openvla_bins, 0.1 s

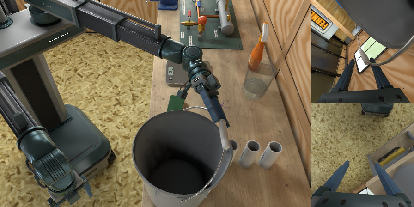R -234 297 805, 0 64 77, 74 -52 42, 80. L 173 46 720, 24 78 -57, 63 32 71, 48. Camera 1800, -1 -64 -77

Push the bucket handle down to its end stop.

128 128 128 128 128 128 255 130 129 129 129 126 134 151
